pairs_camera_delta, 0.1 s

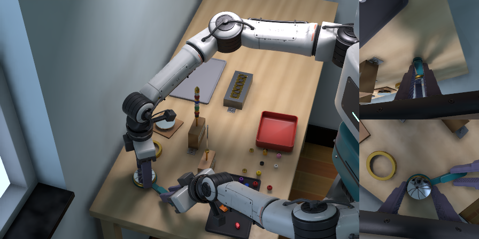R -97 150 1607, 2 70 72, 28 68 -67, 63. L -29 202 1560, -46 18 87, -71 52 -48, 21. Base. Camera 1279, -2 -70 -72

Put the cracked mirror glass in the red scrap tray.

R: rotation rx=+0.0 ry=+0.3 rz=+0.4 grip=-40 | L: position x=+0 y=+0 z=+0 grip=-21 | base forward=+0 left=+0 turn_left=+0.0
